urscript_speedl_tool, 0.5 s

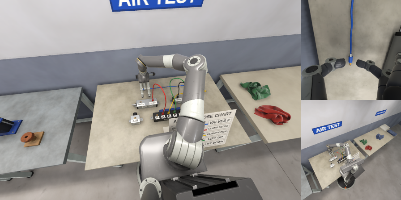R -56 794 669, 2 100 1, 15 0 -99, 28, tips 0 -27 158, 30 125 157, 0 25 160, -30 119 162. Base. Camera 849, 0 84 54, 100 0 0

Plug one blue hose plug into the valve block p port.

speedl(in_tool([-0.001, -0.001, 0.015, -0.01, -0.02, 0.00]), a=5)
rq_move(208)
set_thumb([0.000, 0.000, 0.000])
set_index([0.000, 0.000, 0.000])
set_middle([0.000, 0.000, 0.000])
set_ring([0.000, 0.000, 0.000])
set_base([0.000, 0.000, 0.000])
